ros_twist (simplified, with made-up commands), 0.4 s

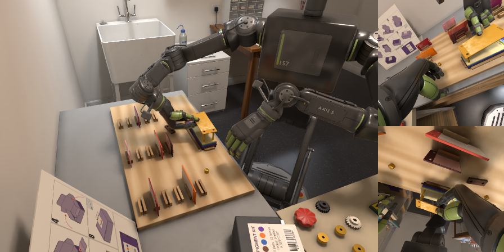R 387 -268 102, -51 85 -11, -5 -17 -98, 0, tips 15 40 124, 24 52 126, 7 53 125, -10 43 56, -22 41 51. L 430 -89 88, -9 -11 -99, -80 61 0, 35, tips 15 -22 125, 21 -71 125, 4 -72 126, -12 -73 122, -27 -75 109. Base. Camera 1046 66 618, -71 -39 -59, -48 88 0

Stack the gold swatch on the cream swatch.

right_twist: {linear: {x: -0.003, y: 0.002, z: -0.032}, angular: {x: -0.20, y: 0.15, z: -0.03}}
right_gripper: {position: 0.000}
right_thumb: {thumb_x: 0.000, thumb_y: 0.000, thumb_z: 0.000}
right_index: {index_x: 0.000, index_y: 0.000, index_z: 0.000}
right_middle: {middle_x: 0.000, middle_y: 0.000, middle_z: 0.000}
right_ring: {ring_x: 0.000, ring_y: 0.000, ring_z: 0.000}
right_little: {little_x: 0.000, little_y: 0.000, little_z: 0.000}
left_twist: {linear: {x: 0.000, y: 0.000, z: 0.000}, angular: {x: 0.00, y: 0.00, z: 0.00}}
left_gripper: {position: 0.035}
left_thumb: {thumb_x: 0.000, thumb_y: 0.000, thumb_z: 0.000}
left_index: {index_x: 0.000, index_y: 0.000, index_z: 0.000}
left_middle: {middle_x: 0.000, middle_y: 0.000, middle_z: 0.000}
left_ring: {ring_x: 0.000, ring_y: 0.000, ring_z: 0.000}
left_little: {little_x: 0.000, little_y: 0.000, little_z: 0.000}
cmd_vel: {linear: {x: 0.000, y: 0.000}, angular: {z: 0.000}}
